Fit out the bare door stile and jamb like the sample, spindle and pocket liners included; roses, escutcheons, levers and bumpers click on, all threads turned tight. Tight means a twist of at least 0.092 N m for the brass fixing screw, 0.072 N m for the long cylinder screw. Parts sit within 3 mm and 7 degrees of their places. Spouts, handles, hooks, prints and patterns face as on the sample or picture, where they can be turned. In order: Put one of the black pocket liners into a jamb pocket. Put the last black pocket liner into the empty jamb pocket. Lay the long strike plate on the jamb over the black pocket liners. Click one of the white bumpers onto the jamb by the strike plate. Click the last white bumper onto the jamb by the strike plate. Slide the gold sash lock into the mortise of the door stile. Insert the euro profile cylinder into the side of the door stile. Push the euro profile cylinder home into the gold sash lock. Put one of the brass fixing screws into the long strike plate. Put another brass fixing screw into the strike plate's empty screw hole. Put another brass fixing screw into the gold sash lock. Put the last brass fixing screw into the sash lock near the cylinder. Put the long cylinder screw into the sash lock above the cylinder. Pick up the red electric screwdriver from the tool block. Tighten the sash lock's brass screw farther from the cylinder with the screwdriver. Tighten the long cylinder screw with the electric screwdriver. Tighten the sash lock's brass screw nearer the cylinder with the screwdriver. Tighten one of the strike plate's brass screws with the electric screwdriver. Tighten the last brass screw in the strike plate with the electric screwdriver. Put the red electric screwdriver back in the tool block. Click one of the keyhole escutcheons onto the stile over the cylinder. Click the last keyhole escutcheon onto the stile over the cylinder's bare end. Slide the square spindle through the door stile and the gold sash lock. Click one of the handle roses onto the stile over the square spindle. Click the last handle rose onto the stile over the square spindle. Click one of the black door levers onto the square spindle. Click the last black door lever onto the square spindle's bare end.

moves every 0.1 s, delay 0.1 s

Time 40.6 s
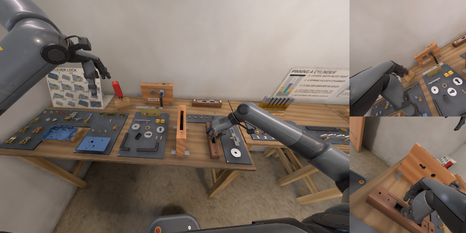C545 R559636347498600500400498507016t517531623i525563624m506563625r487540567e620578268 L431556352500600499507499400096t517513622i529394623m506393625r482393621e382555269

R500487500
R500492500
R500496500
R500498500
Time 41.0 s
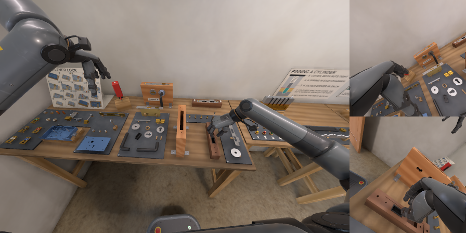C545 R559630347498600500400498507016t517531623i525563624m506563625r487540567e621576269 L431556352500600499507499400096t517513622i529394623m506393625r482393621e382555269

hold
hold
R494494500500501500500t500498500i500502500m500502500
R488488501
R480481503500502500500m500502500
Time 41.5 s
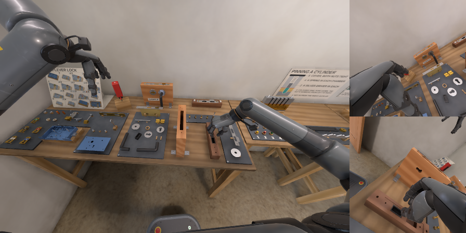C545 R558629347498600500400498507016t517530623i525563624m506563625r487540567e621576269 L431556352500600499507499400096t517513622i529394623m506393625r482393621e382555269

R472476503500503500500
R466469503500504500500
R463466504500504500500
R461464504500504500500
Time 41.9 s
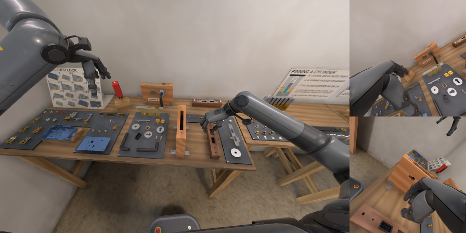C545 R549621348498600500401498511019t517529623i525565624m506565625r487540567e619575274 L431556352500600499507499400096t517513622i529394623m506393625r482393621e382555269

R461464504500505500500
R461465504500505500500
R461466504500504500500
R457472504501504500500
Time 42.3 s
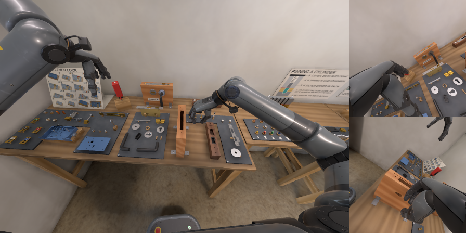C545 R533606350498600500402499518019t517529623i525565624m506565625r487540567e613574284 L431556352500600499507499400096t517513622i529394623m506393625r482393621e382555269

R453480504501505500500
R450493504500505500500
R450506505500504500500
R452518505500504500500
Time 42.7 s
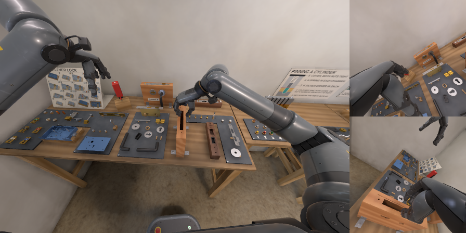C545 R511596352499600500403499525020t517529623i525565624m506565625r487540567e602573296 L431556352500600499507499400096t517513622i529394623m506393625r482393621e382555269

R454525504501503500500
R456528504501503500500
R456529504501503501500
R456530504500503501500
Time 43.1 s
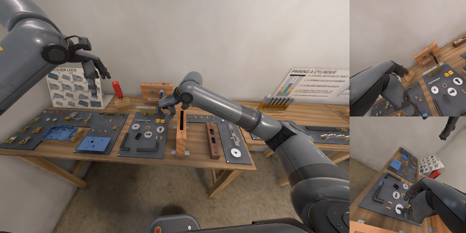C545 R493603354500600500404500529020t517529623i525565624m506565625r487540567e588578304 L431556352500600499507499400096t517513622i529394623m506393625r482393621e382555269

R456529504500503500500
R457529504501504500500
R457530504501504500500
R457530504501503500500
